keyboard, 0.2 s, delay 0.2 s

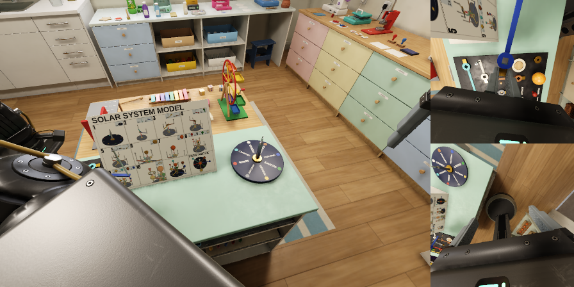R 327 214 167, 0 100 0, 81 0 -59, 110. L -467 503 332, 17 98 -1, -2 0 -100, 15. Base. Head 36 48. Camera 685, 0 74 67, 100 0 0

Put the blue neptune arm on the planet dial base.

L> d52 f10 w17 x8
